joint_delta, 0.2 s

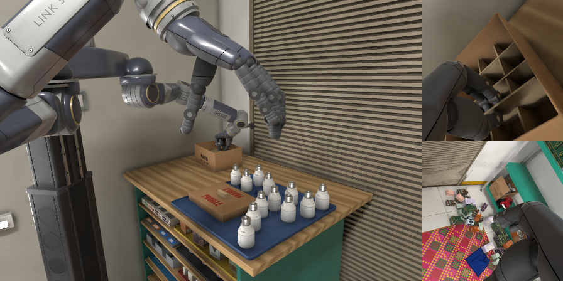R joints 67 94 -48 94 80 -98 23, 482 -343 436, 0 0 -100, 100 0 0, 96, tips 15 -12 123, 21 106 124, 4 106 125, -13 107 122, -28 104 102. L joints 76 83 -118 53 64 -89 116, 283 686 81, -20 -1 -98, 68 -72 -13, 0, tips 14 -40 123, 24 -52 125, 5 -53 125, -10 -43 56, -22 -42 51. Torso joints 668. Base. Camera 539 -701 510, -22 94 -25, 98 21 -4

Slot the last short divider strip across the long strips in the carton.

L492479498480489513503500t501485494i498508497m500508496r500501500l500500500 B500500500
